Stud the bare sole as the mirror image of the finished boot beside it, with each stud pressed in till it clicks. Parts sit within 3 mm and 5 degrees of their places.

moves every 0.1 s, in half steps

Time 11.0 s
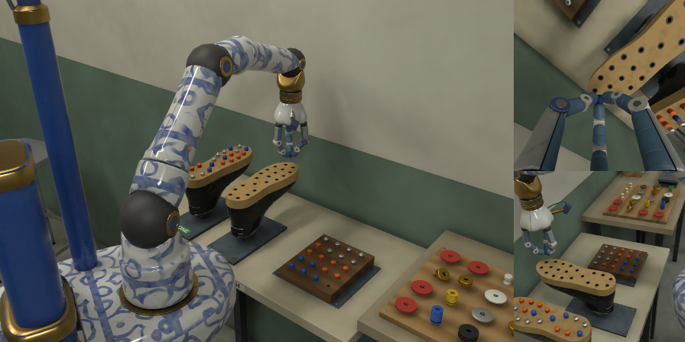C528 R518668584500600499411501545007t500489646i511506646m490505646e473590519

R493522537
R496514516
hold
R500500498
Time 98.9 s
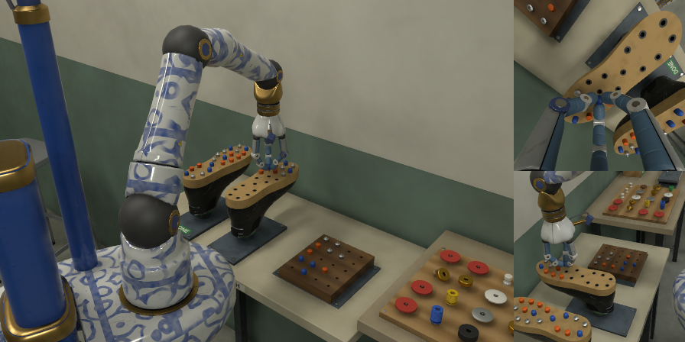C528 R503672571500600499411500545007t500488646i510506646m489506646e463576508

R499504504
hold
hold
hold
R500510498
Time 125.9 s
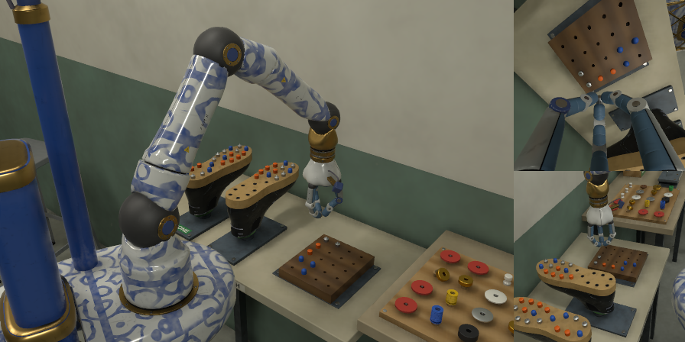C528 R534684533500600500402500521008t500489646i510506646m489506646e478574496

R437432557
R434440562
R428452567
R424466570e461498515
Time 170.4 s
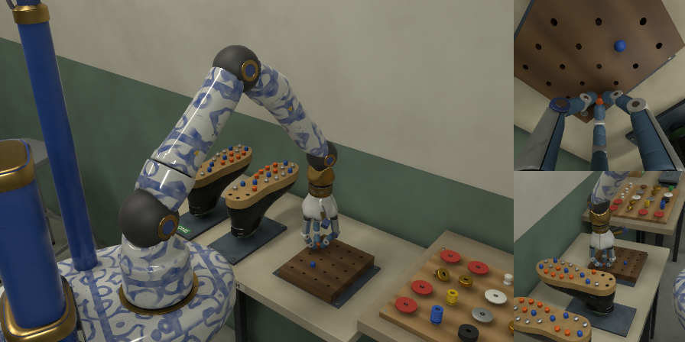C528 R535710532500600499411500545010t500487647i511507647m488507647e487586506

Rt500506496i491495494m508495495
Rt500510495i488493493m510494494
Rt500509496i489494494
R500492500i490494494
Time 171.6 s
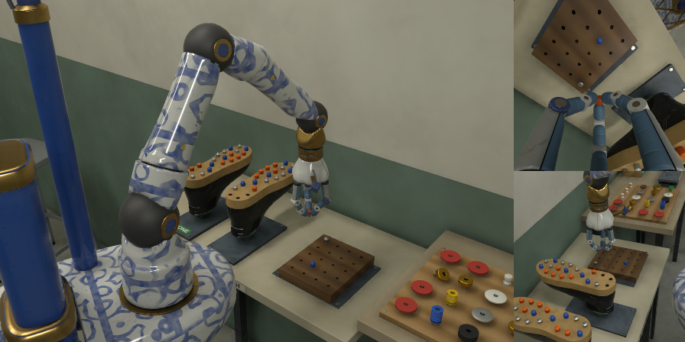C528 R527684534501600500411500545008t500488646i510506646m489506646e475573498

R433424521e439464471
R426434524
R420444526
R413460528
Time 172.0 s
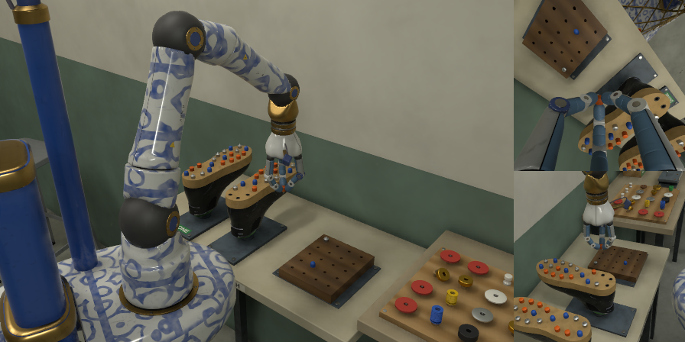C528 R510670540501600500411500545008t500488646i510506646m489506646e463566491

R409476529
R413494528
R424508525
R446520518
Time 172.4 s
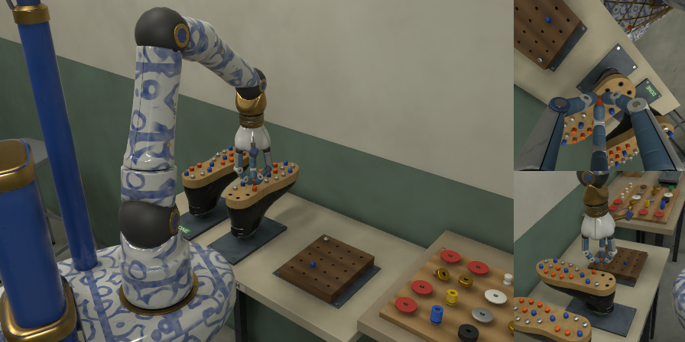C528 R492669546500600500411500545008t500488646i510506646m489506646e456564487

R469524509
R487514503i491493494m510495494
hold
R500500500
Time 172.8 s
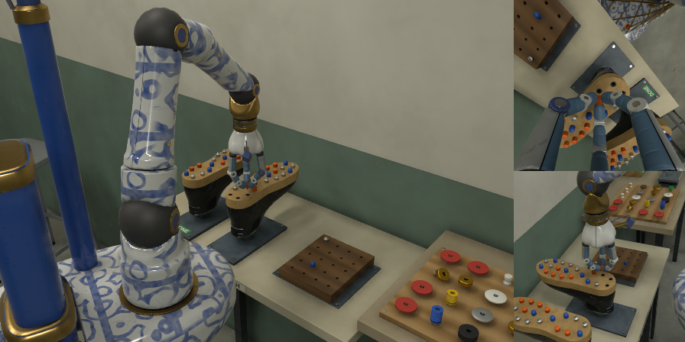C528 R489672546500600500411500545008t500488646i510506646m490506646e455564489

hold
hold
hold
R500512498
R500524500
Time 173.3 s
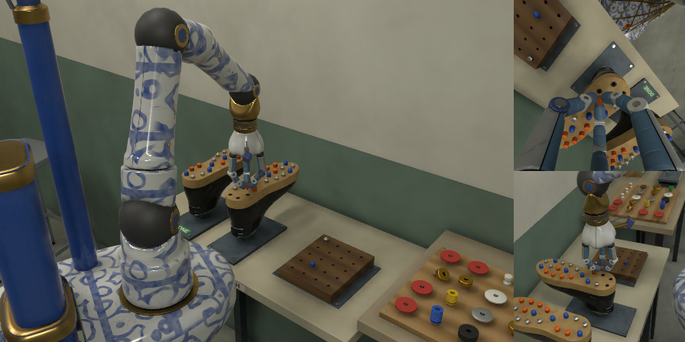C528 R489673546500600500411500545008t500488646i510506646m490506645e455564489

R500524500
R500518500
R502510500
hold
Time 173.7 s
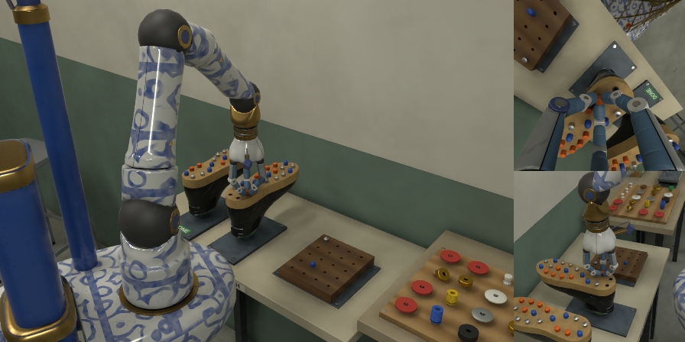C528 R489677546500600500411500545008t500488646i511506646m490506645e456565492

R500500500
hold
Rt500506497i492495496m506496497
R500500500t500502499i497498499m502499499
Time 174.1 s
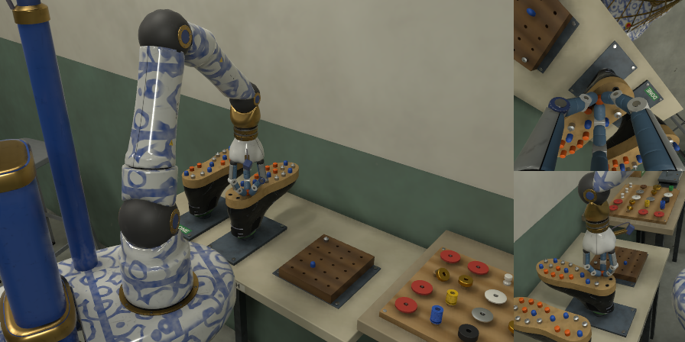C528 R489678546500600500411500545008t500488646i511506646m490506645e456565492

Rt500499500i501500500m499500500
Rt500499500i501501500m499501500
Rt500498500i502501500m499501500
Rt500498500m498501500
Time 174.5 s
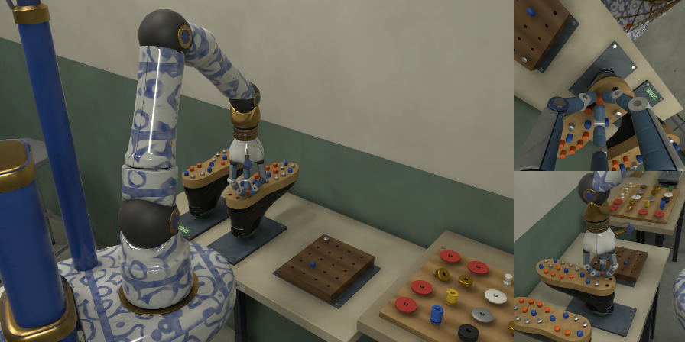C528 R489678546500600500411500545012t500486646i512507647m488507646e456565492

R500500500i502501500
Rt500498500
R500498500
R500488500t500498500i501501500m499501500
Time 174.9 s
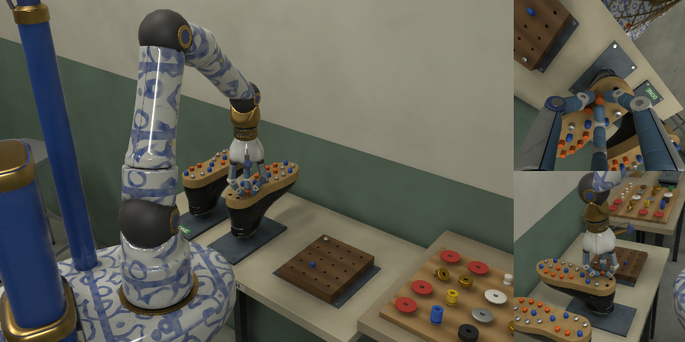C528 R489677547500600500411500545016t500484646i514508647m487508646e456565492

R500480500
R500484498
Rm499500501
hold
hold
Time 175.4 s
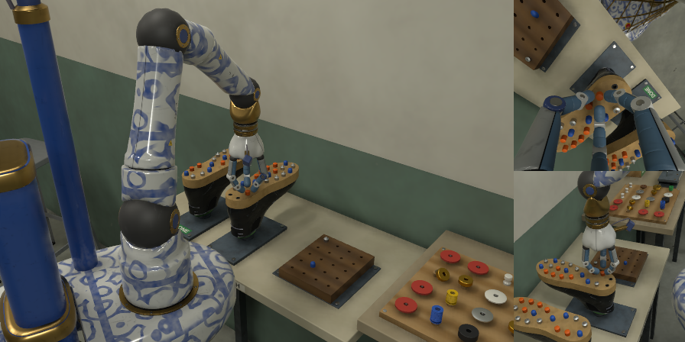C528 R489675546500600500411500545018t500483646i515508647m486509646e456565490

Rt500505500i495498500m504497500
Rm505497500
Ri495497500
Rt500505500i495497500m505497500
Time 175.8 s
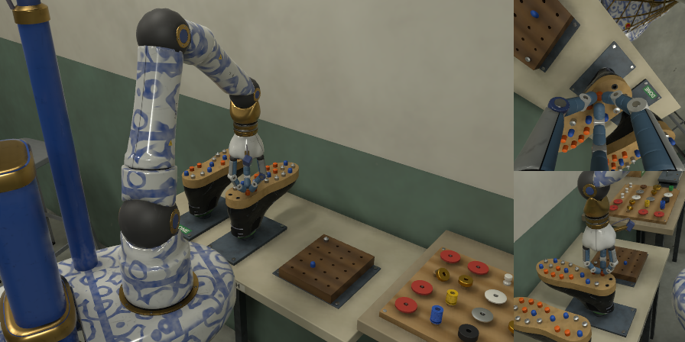C528 R489675546500600500411500545008t500488646i510506647m489506647e456565490

Rt500505500i495497500m505497500
Ri495497500m505497500
Rt500505500i495497499m505497499
Rt500501500i498498499m503499499
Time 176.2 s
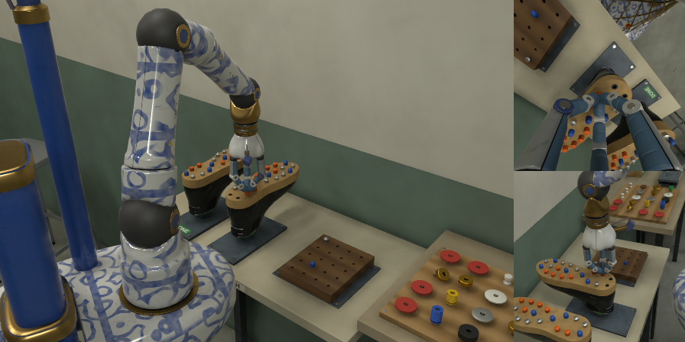C528 R489675546500600500411500545000t500492647i507504648m493504648e456565490

R500506500t500504498i494496496m507497496
R500516500t500505497i493496496m507496496
R500524500t500505498
R500532500t500517491i478488485m522488485
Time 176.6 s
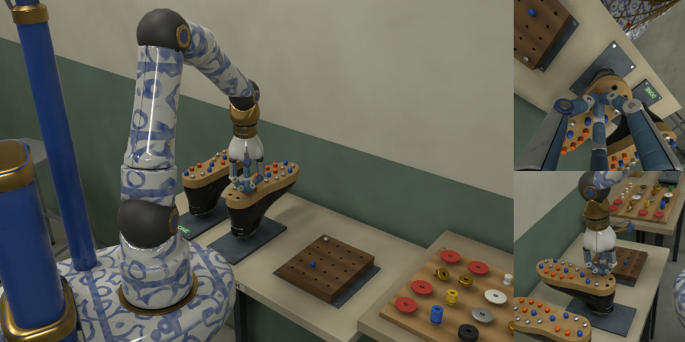C528 R489676546500600500411500545000t500492647i507503647m493503647e456565491

R502534500t500528480i465481468m534481468
Rt500534472i459478456m541478456
Rt500533473
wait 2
R502510499t500530477i462480462m537480462
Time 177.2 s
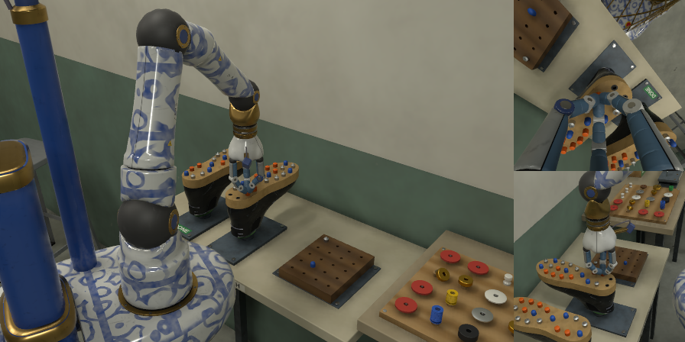C528 R489676546500600501411500545000t500493646i507503646m493503646e456565491

R506486499t500515489i477488482m522488482
R523468497t500496499i500501497m500501497
R547454493500498498500t500487501i509506500m490505500
R571470488500496500500m490506501e514502503
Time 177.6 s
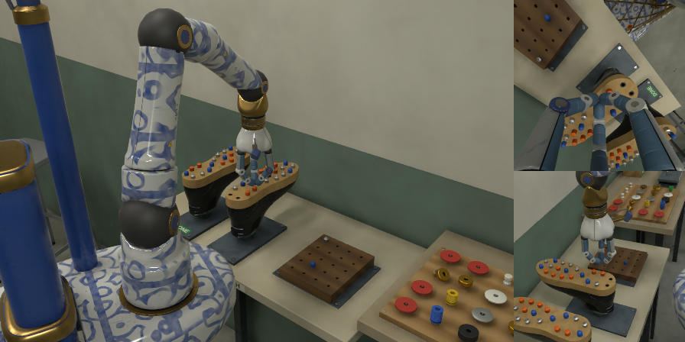C528 R496669545500600500410500544007t500487645i510505645m490505645e457564488

R591490489500496500500
R598510486500496500500t500497501
R596526484500496500500
R590542487500496498500
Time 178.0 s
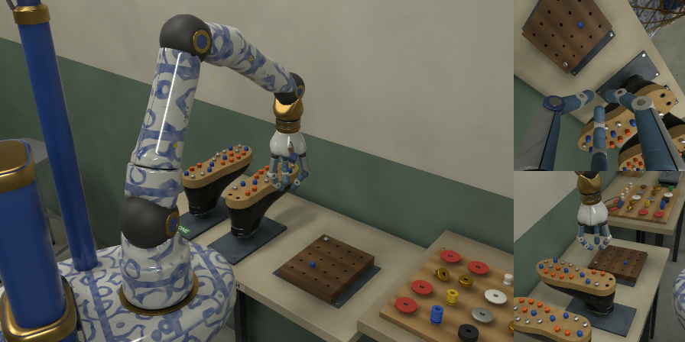C528 R517673542499600499409499541020t500482647i516509647m485509646e465568494

R583554487500494498500
R577566488
R571574488500496498500
R562580492500496498500
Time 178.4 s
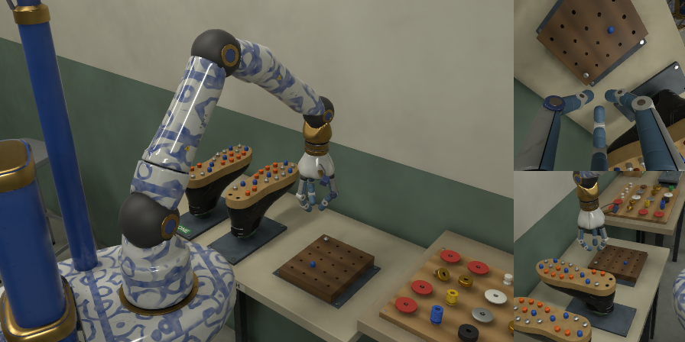C528 R532685540499600499408500538020t500482647i516509647m484509646e478577501

R551582494502496499500e550550531
R534580496502496499500
R517570496
R507556498
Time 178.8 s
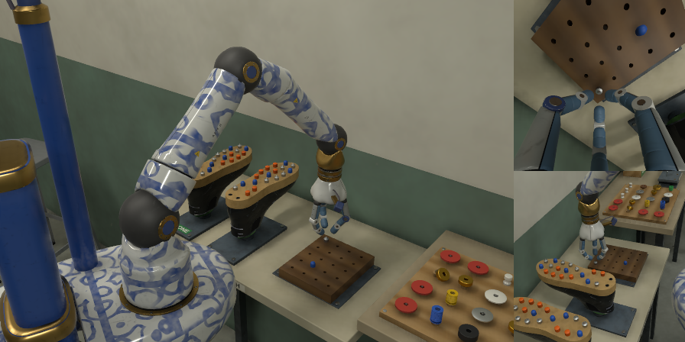C528 R540702539499600499407500536020t500482647i516509647m484509646e488587507

R500544500
R498530501
R500518500
R500510500
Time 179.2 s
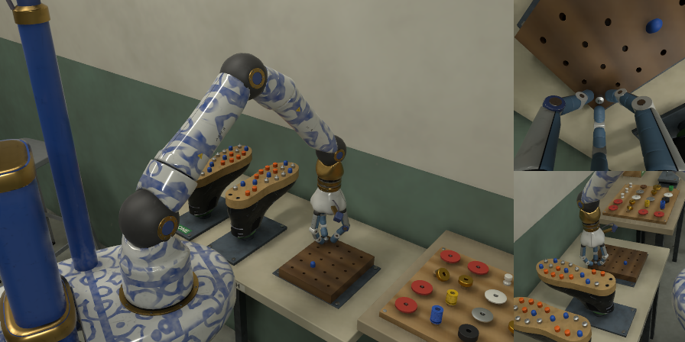C528 R541710538500600500407500536020t500482647i516509647m484509646e490591509

hold
hold
Rt500505500i495497500m504498500
hold
Rt500505500
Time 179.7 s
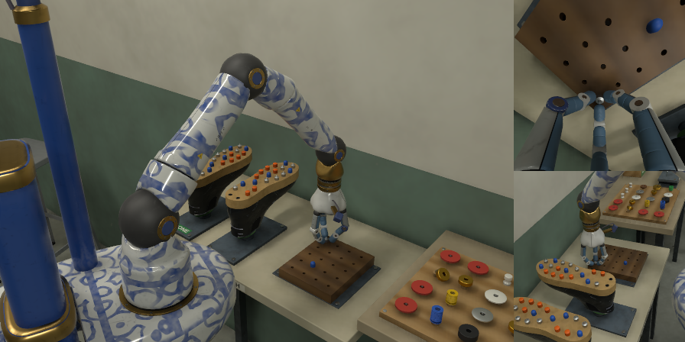C528 R541710539500600500407500536014t500485647i513508647m487508647e490591509

Rt500505500i495497500m504497500
Rt500505500i495497500m504498500
Rt500501500i499500500m502499500
Rt500503498i495497497m504498497
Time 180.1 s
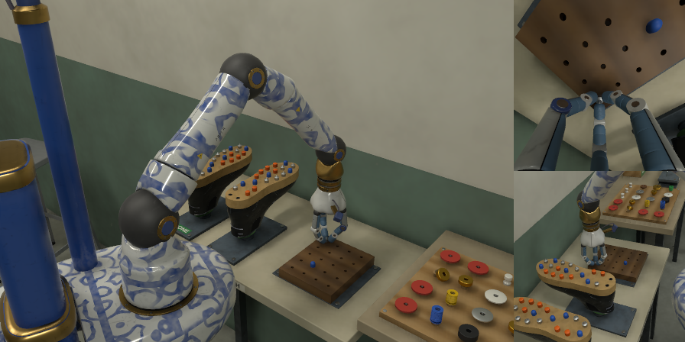C528 R541710539500600500407500536009t500488647i511507648m489507647e490591509

R500504500t500506496i491495494m508495495
Rt500509495i488493493m511493493
Rm510494494
R498496500
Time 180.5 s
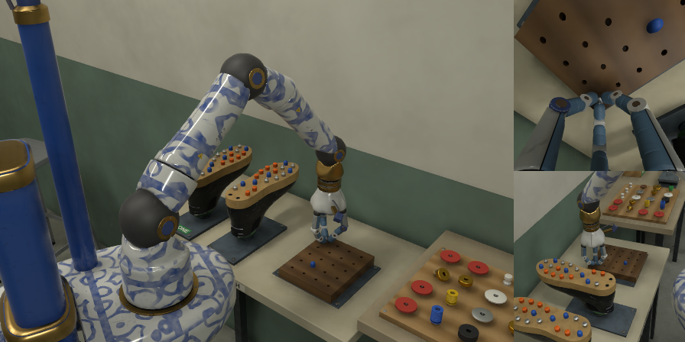C528 R541710539500600500407500536007t500489646i510506646m490506646e491591509

R500488500
R500474500
R500462500
R496446501
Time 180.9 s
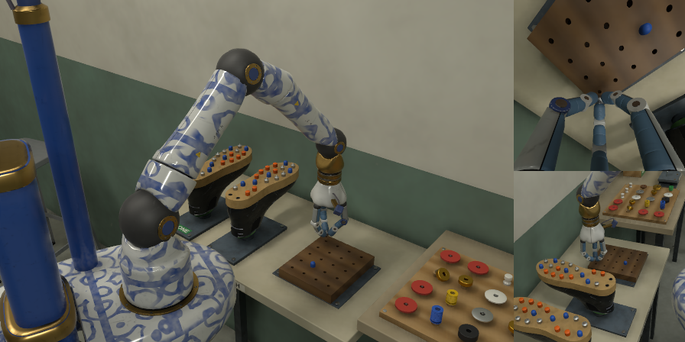C528 R541703539500600500407500536007t500489646i510506646m490506646e489588507

R489432502
R472422504e457456483
R455414506e443452480
R438416508
